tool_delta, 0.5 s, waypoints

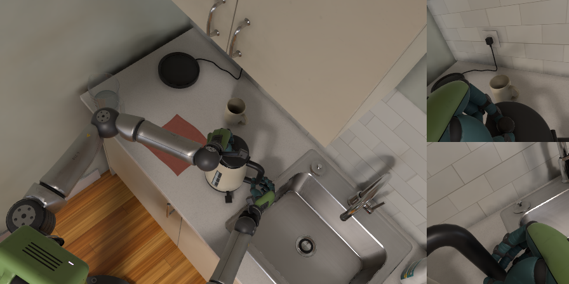R 332 1444 575, -16 42 89, 98 0 18, 17, tips 17 31 124, 22 62 125, 4 64 124, -12 59 121, -28 62 109. L 205 1291 632, 40 91 9, -3 11 -99, 4, tips 21 -33 124, 18 -58 124, 7 -45 63, -10 -43 56, -22 -42 51. Camera 1530, 10 89 45, 99 -11 0

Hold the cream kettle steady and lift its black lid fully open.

R497501499499499501485t498525490i498488496m500494498r500498499l500500500 L506499495504494502496t494474489i502521490m500500500r500500500l501501501
